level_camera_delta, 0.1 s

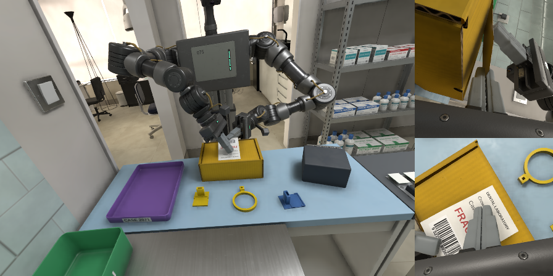R 26 360 545, 46 87 -18, -37 0 -93, 0. L 34 363 624, -70 7 -71, -1 -100 -10, 0. Base. Camera 464, -7 49 87, 99 14 0

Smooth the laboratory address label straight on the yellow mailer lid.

R500511499500500500505 L501500501501500500501 B500500500
